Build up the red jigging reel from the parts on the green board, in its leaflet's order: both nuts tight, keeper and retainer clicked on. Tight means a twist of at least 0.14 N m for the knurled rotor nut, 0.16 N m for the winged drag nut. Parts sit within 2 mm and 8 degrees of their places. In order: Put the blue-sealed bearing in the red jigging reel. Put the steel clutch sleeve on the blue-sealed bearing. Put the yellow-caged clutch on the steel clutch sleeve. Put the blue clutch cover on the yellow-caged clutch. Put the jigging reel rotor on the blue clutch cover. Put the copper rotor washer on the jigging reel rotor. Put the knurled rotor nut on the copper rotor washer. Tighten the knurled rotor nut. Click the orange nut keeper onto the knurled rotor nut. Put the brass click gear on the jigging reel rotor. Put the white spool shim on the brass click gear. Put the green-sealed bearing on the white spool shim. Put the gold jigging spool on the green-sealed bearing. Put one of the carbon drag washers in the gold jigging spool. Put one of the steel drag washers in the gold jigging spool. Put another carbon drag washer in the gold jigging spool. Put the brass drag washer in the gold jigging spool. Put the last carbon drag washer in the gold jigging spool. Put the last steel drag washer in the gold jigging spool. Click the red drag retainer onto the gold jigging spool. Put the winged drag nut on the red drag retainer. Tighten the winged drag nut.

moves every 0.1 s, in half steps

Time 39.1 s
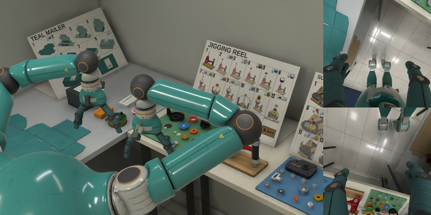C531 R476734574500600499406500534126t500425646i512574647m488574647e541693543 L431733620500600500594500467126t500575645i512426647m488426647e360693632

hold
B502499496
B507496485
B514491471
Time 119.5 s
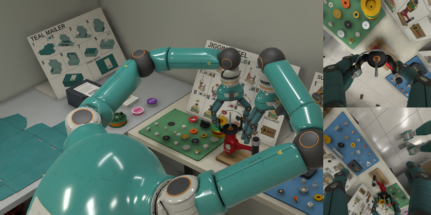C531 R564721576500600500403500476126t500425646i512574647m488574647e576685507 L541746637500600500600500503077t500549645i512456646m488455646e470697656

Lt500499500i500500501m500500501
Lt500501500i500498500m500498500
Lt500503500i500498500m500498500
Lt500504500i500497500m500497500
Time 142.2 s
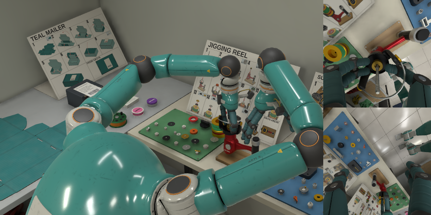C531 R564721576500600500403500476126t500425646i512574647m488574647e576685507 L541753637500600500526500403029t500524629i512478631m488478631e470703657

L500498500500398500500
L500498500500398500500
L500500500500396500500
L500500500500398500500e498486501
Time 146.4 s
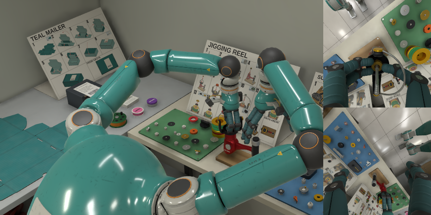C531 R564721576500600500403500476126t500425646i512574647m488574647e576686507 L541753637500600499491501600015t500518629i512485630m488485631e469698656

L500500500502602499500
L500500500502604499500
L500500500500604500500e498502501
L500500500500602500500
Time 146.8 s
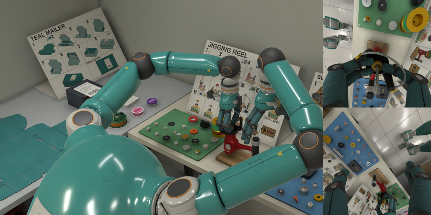C531 R564721576500600500403500476126t500425646i512574647m488574647e576686507 L541753637500600500564500577015t500518629i512486630m488485631e469699656

L500500500500602500500
L500500500500604500500
L500498500499602498500
L500498500499602498500
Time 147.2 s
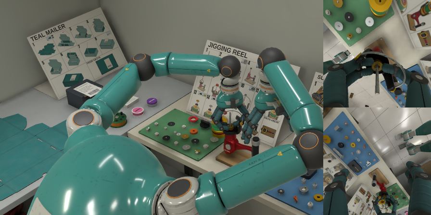C531 R564721576500600500403500476126t500425646i512574647m488574647e576687507 L541753637500600500598500519015t500518629i512486631m488485631e469701657

L500500500500602500500
L500500500500604500500
L500498500500604500500e500500500
L500498500500602500500
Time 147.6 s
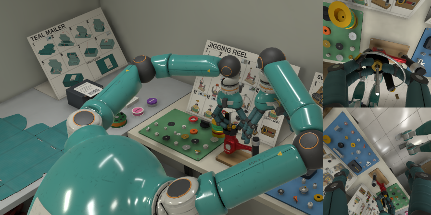C531 R564721577500600500403500476126t500425646i512574647m488574647e576686507 L541753637500600499578500437015t500518629i512486631m488485631e470703657

L500498500499602498500
L500500500499602498500t500491496i500509496m500510495
L500498500502604499500
L500498500502604499500
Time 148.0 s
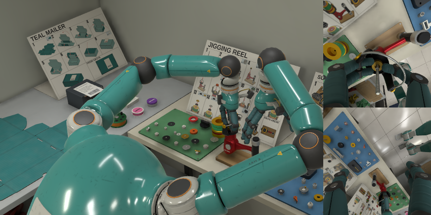C531 R564721577500600500403500476126t500425646i512574647m488574647e576686507 L541753637500600500511500401015t500518629i512486631m488486631e470704657

L498500501500602500500
L498500501500602500500
L498500501500602500500
L498500501500602500500e500498500
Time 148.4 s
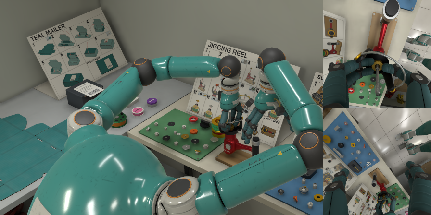C531 R564721576500600500403500476126t500425646i512574647m488574647e576686507 L541753637500600500439500421015t500518629i512486631m488486631e470706657

L498500501500604500500
L498500501500604500500
L498500501500602500500
L498500501500596500500
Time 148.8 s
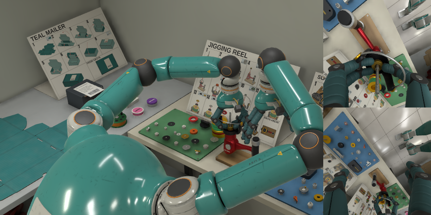C531 R564721576500600500403500476126t500425646i512574647m488574647e576686507 L541753637500600499401500488015t500518629i512486631m488486631e470706657

L498500501500560500500
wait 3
Lt500495498i500504497m500505497
Lt500501500i500501500m500501500
Lt500502500i500498500m500498500
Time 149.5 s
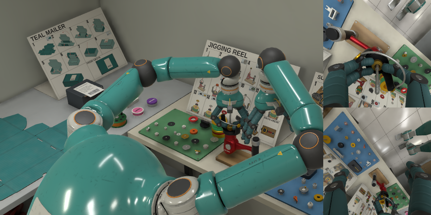C531 R564721576500600500403500476126t500425646i512574647m488574647e576686507 L541753637500600499401500514015t500518630i512486631m488485632e470707657

Lt500503500i500497500m500497500
Lt500504500i500496500m500496500
Lt500505500i500492500m500493500
Lt500502500i500494499m500495499
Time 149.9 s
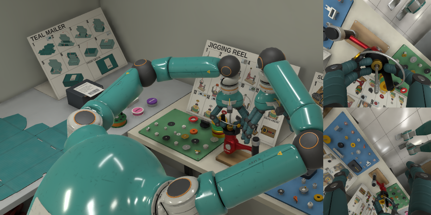C531 R564721577500600500403500476126t500425646i512574647m488574647e576686507 L541753637500600499401500514025t500523630i512481632m488481632e470707657

Li500497499
hold
hold
L500500500500478500500
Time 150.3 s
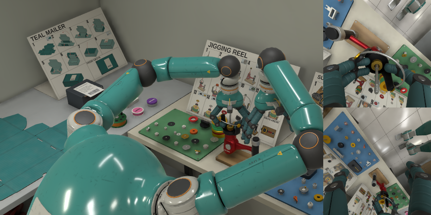C531 R564721576500600500403500476126t500425646i512574647m488574647e576686507 L541753637500600499401500512028t500523630i512478631m488478631e470707657

L500500500500436500500
L500498500500408500500
L500498500500398500500
L500500500500398500500e500492500
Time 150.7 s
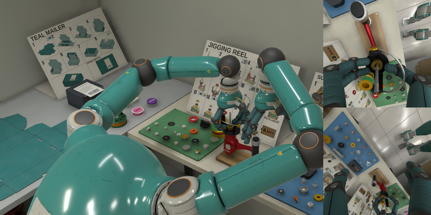C531 R564721576500600500403500476126t500425646i512574647m488574647e576686507 L541753637500600500416500446028t500523630i512478631m488478631e470706657

L500502500500398500500
L500500500500398500500
L500496500500396500500
L500500500498396501500
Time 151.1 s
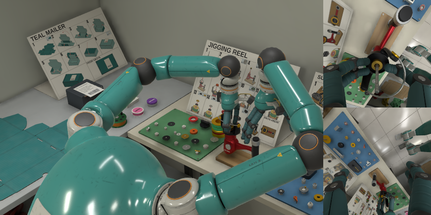C531 R564721576500600500403500476126t500425646i512574647m488574647e576687507 L541753637500600500478500402028t500523630i512478631m488478631e470705657

L501500502500398500500e501488497
L501500502500398500500
L500500500500398500500
L499504498498398501500
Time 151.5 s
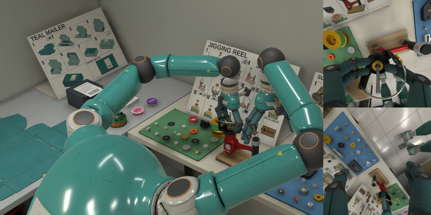C531 R564721576500600500403500476126t500425646i512574647m488574647e576686507 L541753637500600500553500415028t500523630i512478631m488478631e470703657

L500500500500398500500
L500500500500398500500
L500500500500398500500
L500500500500398500500e499486498
